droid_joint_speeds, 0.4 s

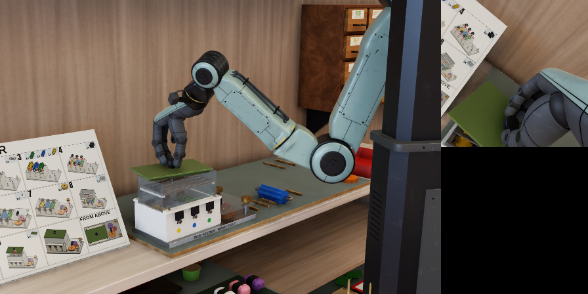R joints -74 14 118 -24 -101 31, 291 481 199, 0 0 -100, 85 52 0, 21, tips 19 33 148, 31 72 150, 8 73 150, -13 48 79. Torso joints 701. Base. Camera -1117 628 579, 95 -18 -24, -19 -98 1

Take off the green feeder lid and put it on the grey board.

[0.02, 0.04, 0.04, 0.00, -0.07, -0.05, 0.96, 0.000, 0.004, 0.000, 0.000, -0.003, -0.001, 0.000, -0.001, 0.001, 0.000, 0.000, -0.010, 0.000, 0.000, 0.000, 0.000]
